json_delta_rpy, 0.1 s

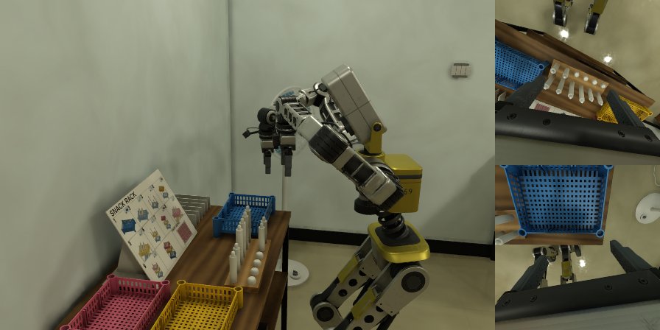R 379 -278 244, 0 0 -100, 0 -100 0, 110. L 338 56 353, 0 0 -100, 0 100 0, 110. Base. Camera 510 1577 867, -3 -95 -32, -100 3 -1

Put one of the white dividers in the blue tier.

{"base": {"forward": 8.5, "left": 0.0, "turn_left": 0.0}}
